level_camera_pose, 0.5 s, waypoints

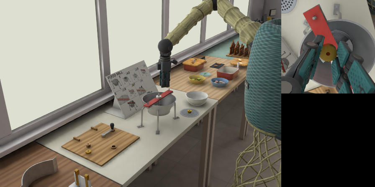R 134 671 1687, -1 100 -1, 19 -1 -98, 25. Base. Camera 916, -1 40 92, 100 2 0
R534668672499600499519499402025 B500500500

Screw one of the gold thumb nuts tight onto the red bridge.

R544671684500600499533500406014
